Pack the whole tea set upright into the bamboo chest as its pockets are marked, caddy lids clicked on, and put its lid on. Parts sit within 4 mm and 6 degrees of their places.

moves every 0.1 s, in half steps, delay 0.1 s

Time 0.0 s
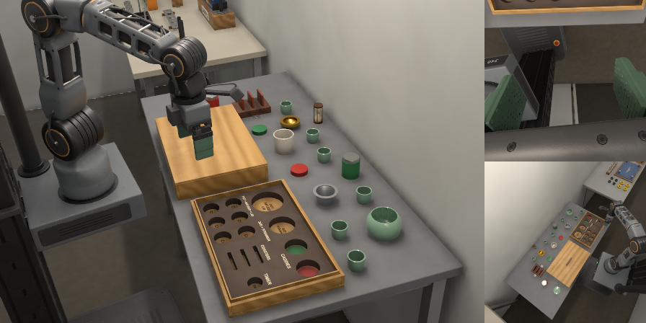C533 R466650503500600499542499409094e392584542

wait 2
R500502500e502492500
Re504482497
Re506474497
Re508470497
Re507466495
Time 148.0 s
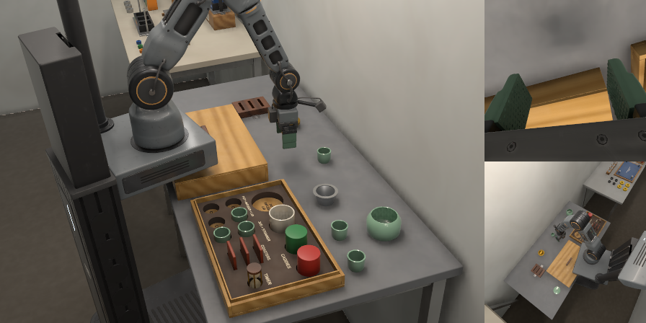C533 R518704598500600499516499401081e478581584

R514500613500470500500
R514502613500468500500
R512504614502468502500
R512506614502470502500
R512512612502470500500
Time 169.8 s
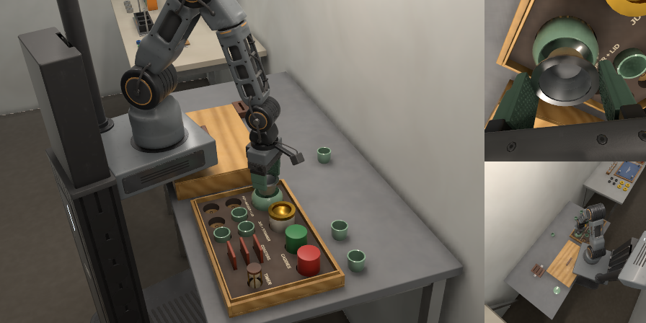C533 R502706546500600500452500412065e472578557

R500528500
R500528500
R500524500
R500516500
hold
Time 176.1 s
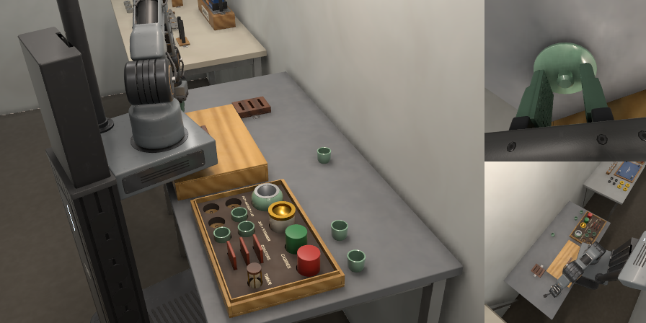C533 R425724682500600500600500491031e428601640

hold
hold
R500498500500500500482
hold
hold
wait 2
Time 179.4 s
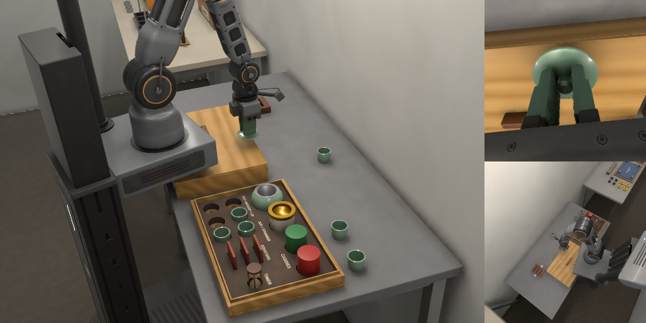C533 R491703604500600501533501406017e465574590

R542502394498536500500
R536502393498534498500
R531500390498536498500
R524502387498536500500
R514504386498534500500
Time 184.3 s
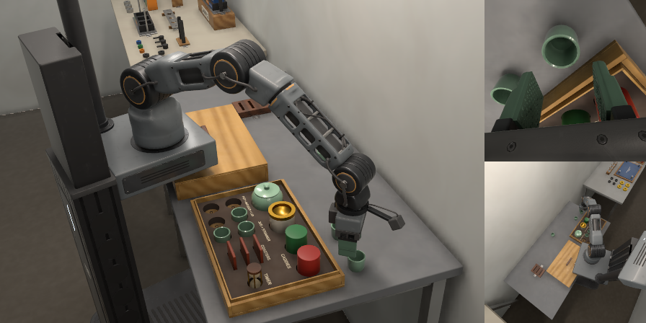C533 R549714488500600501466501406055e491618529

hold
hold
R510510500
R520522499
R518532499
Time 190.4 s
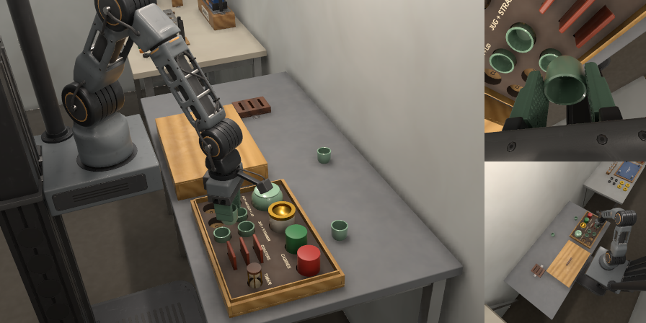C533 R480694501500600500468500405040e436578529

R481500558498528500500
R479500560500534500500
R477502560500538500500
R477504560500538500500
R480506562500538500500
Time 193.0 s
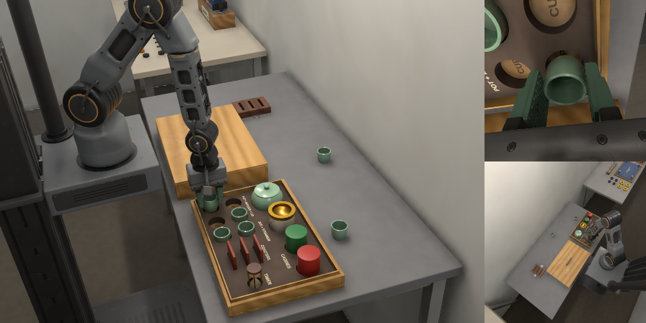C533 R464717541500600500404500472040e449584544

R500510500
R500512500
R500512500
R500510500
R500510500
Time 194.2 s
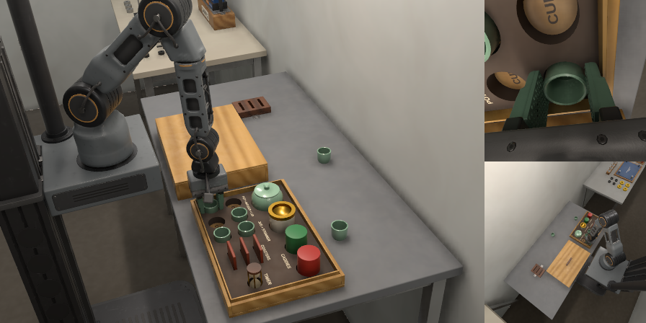C533 R464721541500600500404500472040e453588543

hold
hold
hold
hold
hold
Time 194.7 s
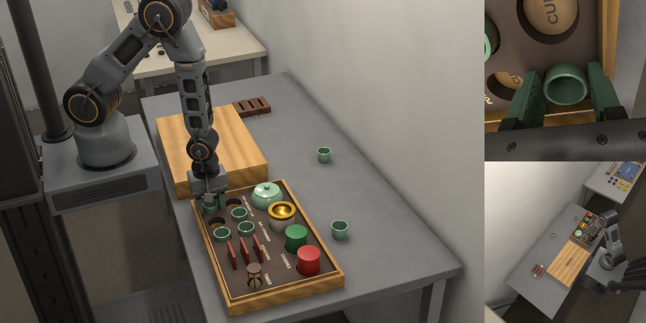C533 R464721541500600500404500472046e453588543

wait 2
R502478500
R506454499500498500500
R525436492500492500500
R548432484500482500508
R573442474500474500500
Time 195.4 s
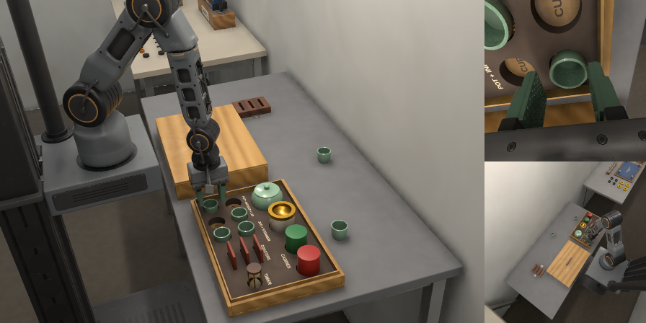C533 R468711540500600500405500468046e444579545

R586460470500470500500
R596476466500468500500
R598486466500466500500
R598494468500466500500
R598498468500466500500
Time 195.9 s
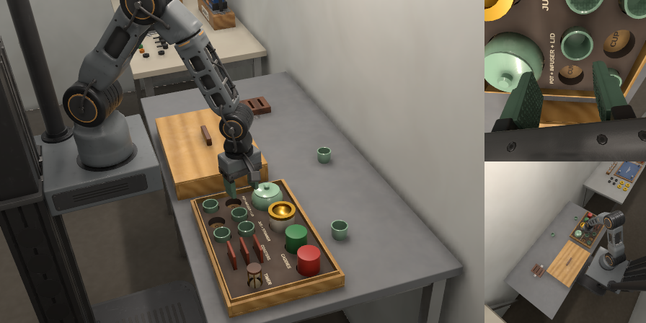C533 R492703532500600500419500442054e448583542

R598500466500466500500
R598500466500466498500
R596504466500468498500
R598506466500468498500
R598512466500466500500
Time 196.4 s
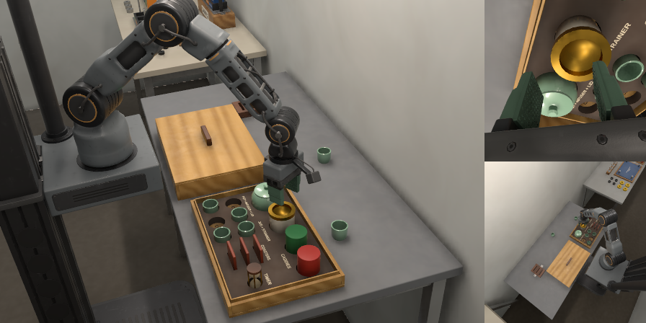C533 R516703524500600500438500421054e458593539

R596518468500466500500
R589532472500470498500
R575542474500474498500
R548544484500484498500
R523538492500494498500
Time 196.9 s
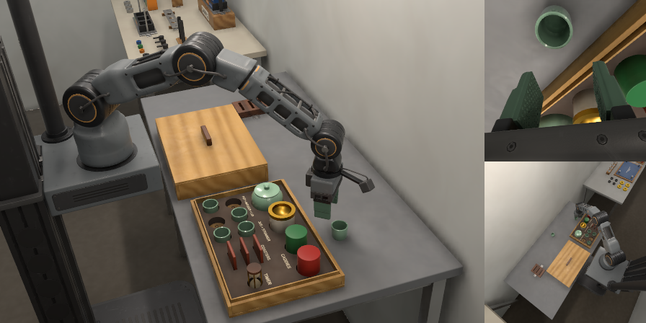C533 R541710516499600500465500406054e471620534

R508524499500498498500
hold
R502500500
hold
R502502500
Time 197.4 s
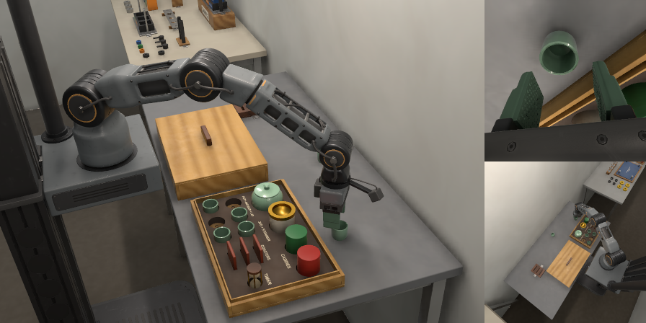C533 R543715515500600500466500406054e472623534

R510510500
R518520499
R516530499
R510532500
R504528501
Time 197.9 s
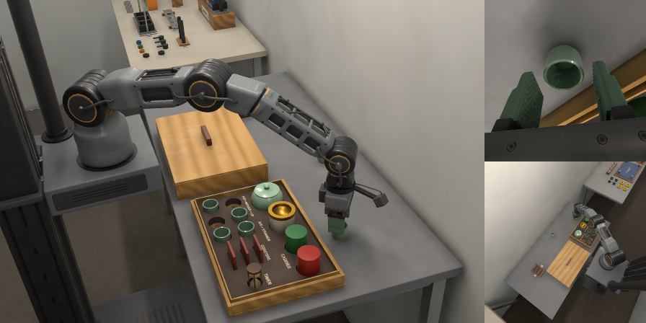C533 R546719515500600500466500406054e473629534

R502520500
R500510500
hold
R500500500
R500500500500500500483
hold
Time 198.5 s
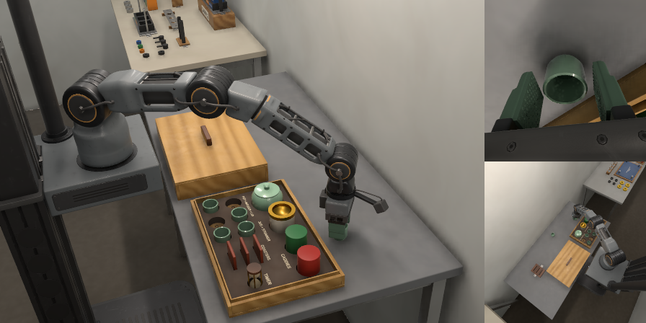C533 R546723515500600500466500406054e474634534

R500500500
hold
hold
hold
hold
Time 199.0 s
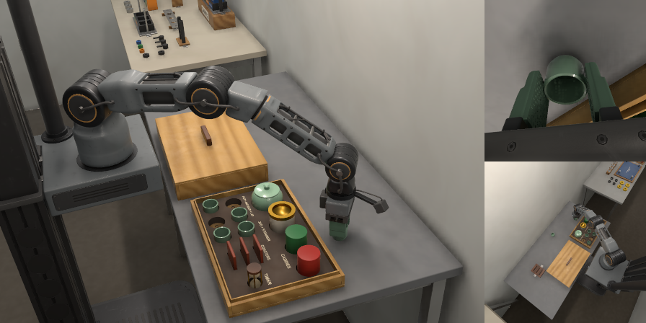C533 R546723515500600500466500406040e474634534

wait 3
R498476500
R494452501500498500500
R482426503500492500500
R464418506500486500500
R441422509500482500500
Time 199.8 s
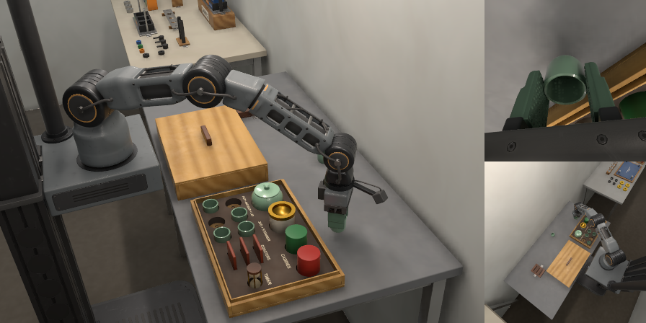C533 R544712516500600500470500405040e471619535

R421436513500480500500
R407454513500478502500
R401470514500478502500
R397484514500478502500
R397492516500478500500
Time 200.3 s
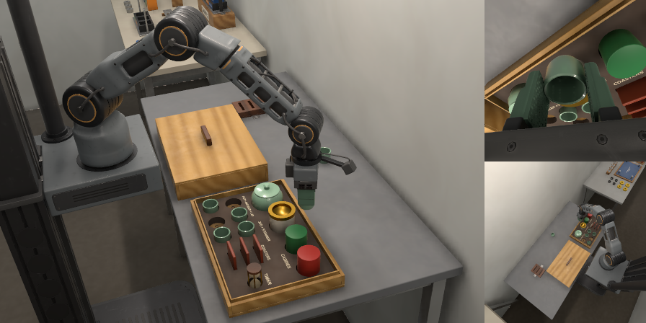C533 R524699519500600500487500401040e460597536

R395498517500478500500
R395500515500478502500
R397504514500478502500
R397508514500478502500
R397516516500478502500
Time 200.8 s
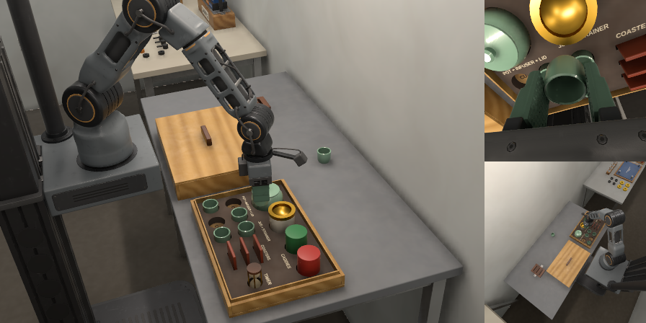C533 R496698522501600500507500400040e446582539

R403524516500480500500
R413542512500480500500
R429554509500482502500
R457554507500490502500
R480542503
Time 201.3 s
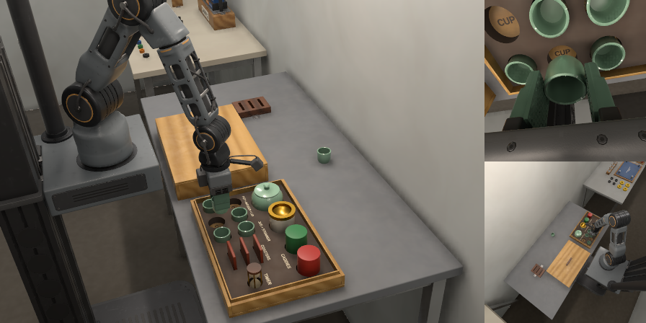C533 R470709526500600500527500404040e443581536

R492524501
hold
hold
hold
R502512500
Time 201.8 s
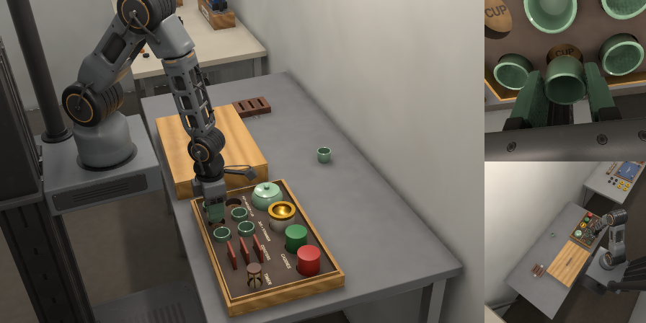C533 R468713526500600500527500404040e445583535

R502524500
R502530500
R502528500
R500522500
R500514500
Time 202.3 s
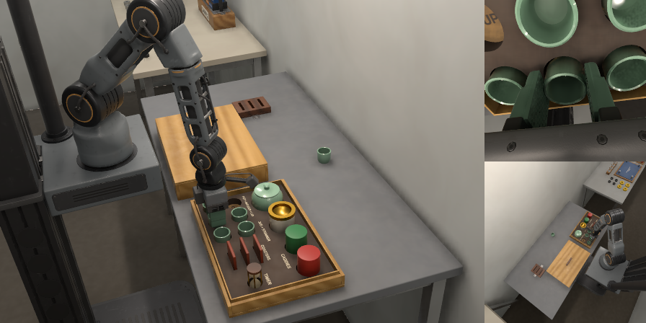C533 R469720526500600500527500404040e450587533

R500508500
hold
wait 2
R500500500500498500510
hold
R500500500500500500500
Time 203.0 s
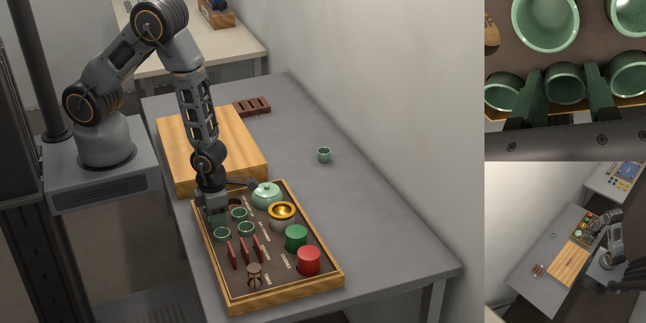C533 R469721526500600500528500404040e451589533

hold
hold
hold
hold
hold
R500472502
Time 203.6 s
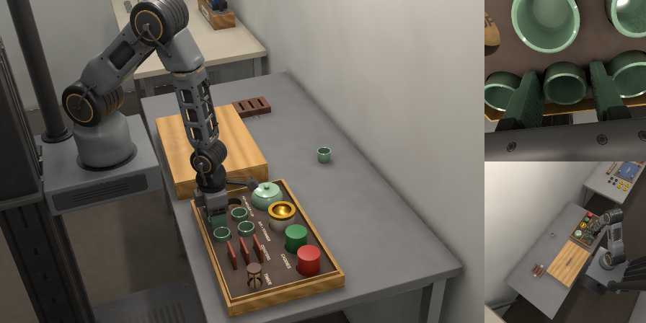C533 R469721526500600500528500404050e451589533

R505446507
R524430524
R548432545500502500505
R567446562
R575466573500504500500
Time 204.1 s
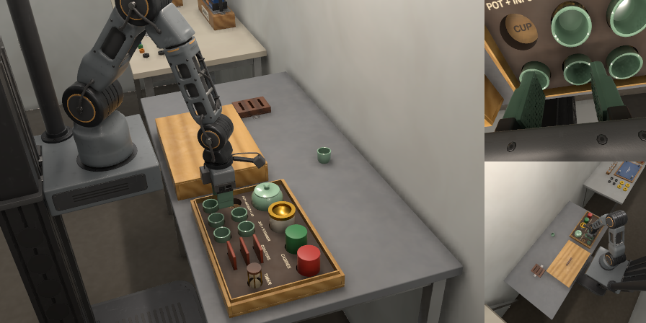C533 R476706533500600500527500404050e443580541

R581482578
R584490580500504500500
R582496580
R584500580502504500500
R583502578
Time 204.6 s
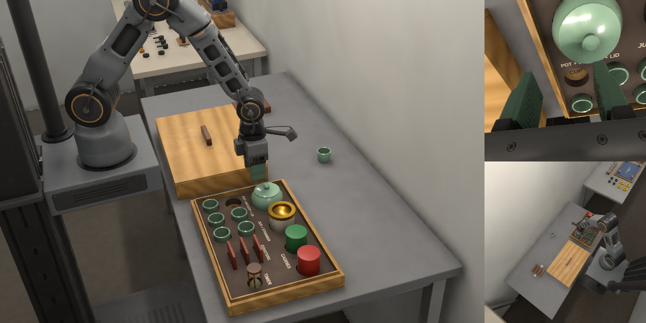C533 R497702554500600499524499403055e448582553

R581504578502502500500
R582502580500504500500
R582502580
R581504578502504500500
R583506578
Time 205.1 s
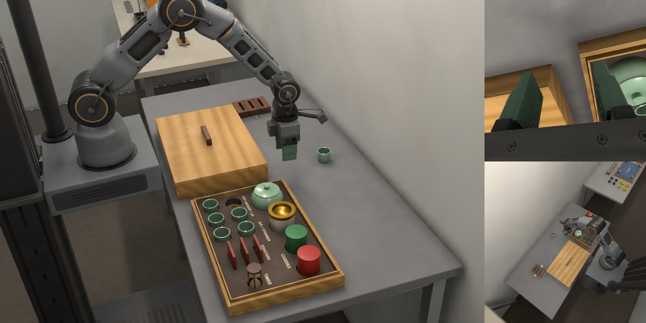C533 R519703576499600499521499402055e458593564

R581510578502502498500
R581516578500502498500
R576530573500504500500
R567544562
R543550542
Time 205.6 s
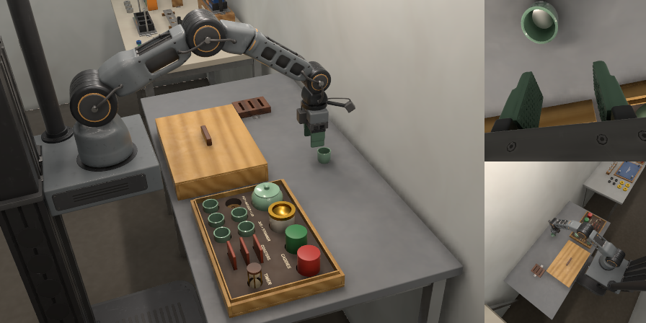C533 R541709598499600499518500402055e471619576

R521546519
R509526505
hold
hold
hold
R507512503
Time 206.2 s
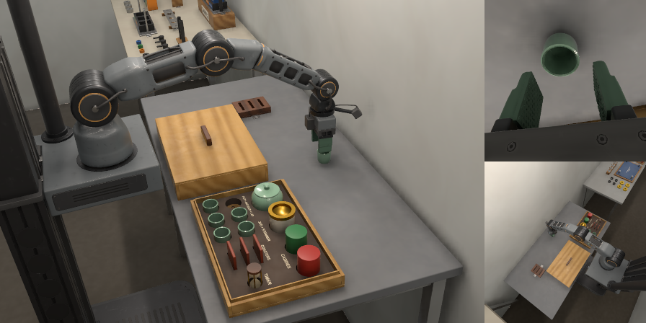C533 R544715601500600500518500402055e473627577

R513526508
R511534508
R507532503
R502526500
R502520500
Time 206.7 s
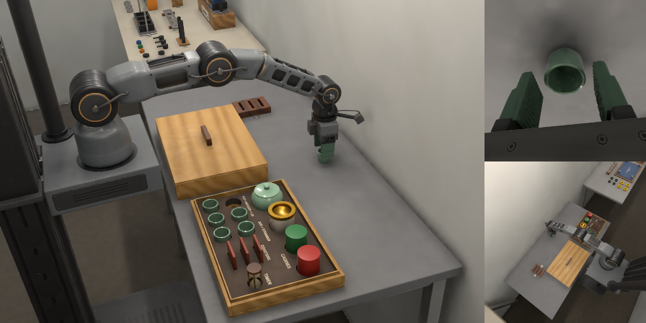C533 R546721602499600500518500402055e474637578

hold
R500502500
hold
R500500500500500500482
hold
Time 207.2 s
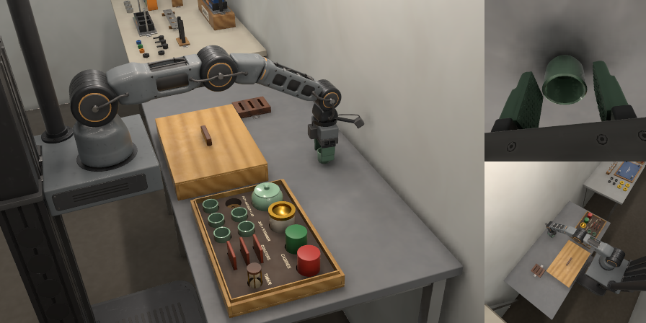C533 R547723602500600500518500402055e474638578

hold
hold
hold
hold
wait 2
R498474498500502500500
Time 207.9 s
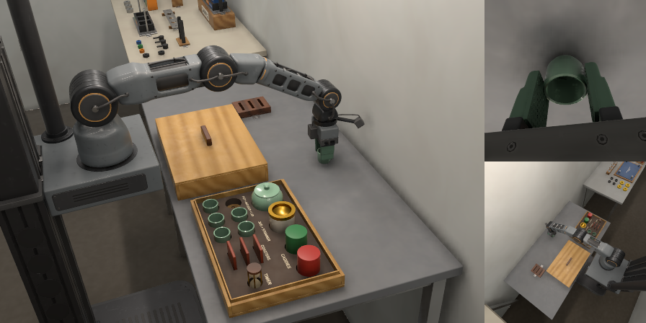C533 R547723602500600500518500402041e474638578

R495446497500504500500
R488416490500514498500
R474406480500526500500
R458408464500534500500
R441422451500536502500
